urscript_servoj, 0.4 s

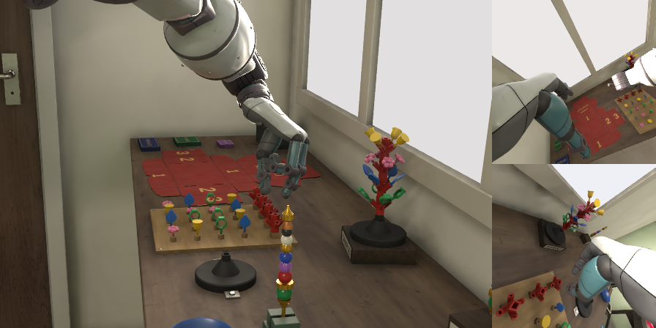R joints 105 11 -121 68 -112 94 -71, 808 -113 104, -22 -28 -94, 60 -79 9, 11, tips 21 36 153, 23 81 155, 9 54 93. L joints 90 52 -37 121 67 -110 51, 611 251 537, 0 0 -100, -100 0 0, 119, tips 22 14 152, 30 -130 154, 6 -130 154. Torso joints 528. Camera 481 -1182 463, 23 93 -27, 97 -24 2
servoj([1.8409, 0.1856, -2.1080, 1.1851, -1.9507, 1.6412, -1.2434]) # right
rq_move(230) # right
set_thumb([0.021, 0.036, 0.153]) # right
set_index([0.023, 0.081, 0.155]) # right
set_middle([0.009, 0.054, 0.093]) # right
servoj([1.5675, 0.9107, -0.6504, 2.1142, 1.1706, -1.9144, 0.8830]) # left
rq_move(0) # left
set_thumb([0.022, 0.014, 0.152]) # left
set_index([0.030, -0.130, 0.154]) # left
set_middle([0.006, -0.130, 0.154]) # left
set_torso([0.528])

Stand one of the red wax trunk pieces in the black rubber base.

servoj([1.7778, 0.1662, -2.1214, 1.1363, -1.9904, 1.5991, -1.2297]) # right
set_thumb([0.021, 0.035, 0.154]) # right
servoj([1.5657, 0.9105, -0.6515, 2.1138, 1.1701, -1.9134, 0.8830]) # left
